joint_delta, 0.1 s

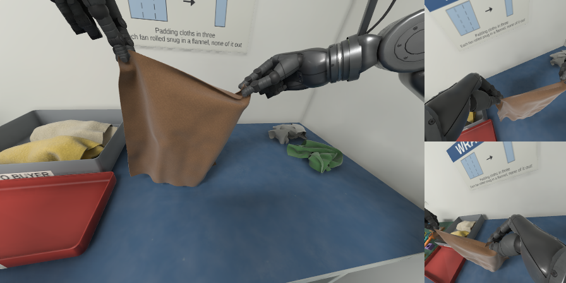R joints 133 58 -74 99 -70 56 -112, 582 -142 1056, 0 85 -53, 100 1 1, 0, tips 14 39 125, 24 47 125, 7 50 126, -10 43 56, -22 41 51. L joints 147 27 -69 76 91 -96 62, 578 77 1108, 1 -33 -95, -100 -2 0, 0, tips 15 -47 124, 26 -51 126, 6 -50 126, -10 -43 56, -22 -42 51. Torso joints 67. Base. Head -10 12. Camera 285 -17 1131, 82 -17 -55, -16 -98 6

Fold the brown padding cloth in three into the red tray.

R457520489554468446519500t506539480i494484492m498482489r500500500l500500500 L524454489446491476475500t505464481i491520490m498519488r500500500l500500500 B500500500
